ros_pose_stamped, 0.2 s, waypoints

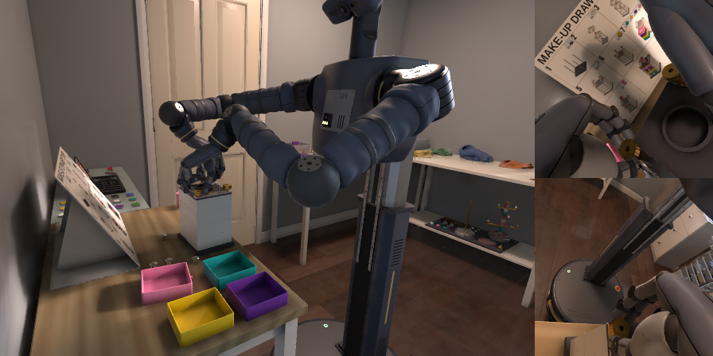R 427 -220 191, 0 0 -100, -95 32 0, 17, tips 15 30 125, 24 61 126, 6 62 125, -10 40 63, -21 39 57. L 492 -86 190, 0 0 -100, -95 31 0, 17, tips 16 -31 124, 23 -63 124, 6 -62 124, -10 -40 59, -21 -40 53. Base. Camera 649 680 437, -41 -87 -26, -91 42 3
right_pose: {position: {x: 0.4271, y: -0.2195, z: 0.1906}, orientation: {x: -0.585, y: 0.811, z: 0.001, w: 0.002}}
right_gripper: {position: 0.0166}
right_thumb: {thumb_x: 0.0149, thumb_y: 0.0302, thumb_z: 0.1249}
right_index: {index_x: 0.0238, index_y: 0.0612, index_z: 0.1258}
right_middle: {middle_x: 0.0058, middle_y: 0.0624, middle_z: 0.1253}
right_ring: {ring_x: -0.0099, ring_y: 0.0402, ring_z: 0.0634}
right_little: {little_x: -0.0211, little_y: 0.0390, little_z: 0.0571}
left_pose: {position: {x: 0.4921, y: -0.0856, z: 0.1905}, orientation: {x: 0.586, y: -0.810, z: -0.001, w: 0.000}}
left_gripper: {position: 0.0172}
left_thumb: {thumb_x: 0.0156, thumb_y: -0.0305, thumb_z: 0.1237}
left_index: {index_x: 0.0231, index_y: -0.0633, index_z: 0.1244}
left_middle: {middle_x: 0.0062, middle_y: -0.0620, middle_z: 0.1241}
left_ring: {ring_x: -0.0096, ring_y: -0.0403, ring_z: 0.0591}
left_little: {little_x: -0.0212, little_y: -0.0398, little_z: 0.0533}
base: {forward: 0.0000, left: 0.0000, turn_left: 0.000}

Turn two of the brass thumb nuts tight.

right_pose: {position: {x: 0.4271, y: -0.2195, z: 0.1905}, orientation: {x: -0.534, y: 0.845, z: 0.001, w: 0.002}}
right_gripper: {position: 0.0014}
right_thumb: {thumb_x: 0.0168, thumb_y: 0.0537, thumb_z: 0.1171}
right_index: {index_x: 0.0220, index_y: 0.0511, index_z: 0.1217}
right_middle: {middle_x: 0.0059, middle_y: 0.0535, middle_z: 0.1213}
right_ring: {ring_x: -0.0099, ring_y: 0.0402, ring_z: 0.0604}
right_little: {little_x: -0.0202, little_y: 0.0400, little_z: 0.0540}
left_pose: {position: {x: 0.4932, y: -0.0855, z: 0.1903}, orientation: {x: 0.536, y: -0.844, z: -0.001, w: 0.000}}
left_gripper: {position: 0.0028}
left_thumb: {thumb_x: 0.0173, thumb_y: -0.0477, thumb_z: 0.1184}
left_index: {index_x: 0.0222, index_y: -0.0569, index_z: 0.1223}
left_middle: {middle_x: 0.0062, middle_y: -0.0571, middle_z: 0.1218}
left_ring: {ring_x: -0.0096, ring_y: -0.0411, ring_z: 0.0576}
left_little: {little_x: -0.0211, little_y: -0.0405, little_z: 0.0526}
base: {forward: 0.0001, left: 0.0000, turn_left: 0.000}
